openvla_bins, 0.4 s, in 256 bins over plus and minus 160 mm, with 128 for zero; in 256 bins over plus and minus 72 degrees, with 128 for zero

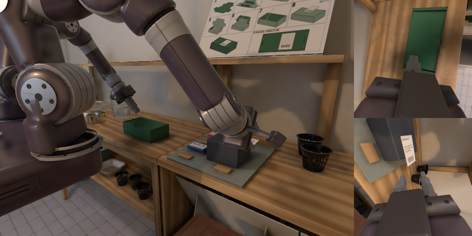R 199 49 542, 54 28 79, 29 -95 14, 40. L -199 -37 991, 60 80 8, -63 53 -56, 0. Base. Camera 1134, -3 -96 -27

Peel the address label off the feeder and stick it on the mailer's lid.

132 137 139 135 129 122 109 128 131 123 108 120 133 68 128 128 128
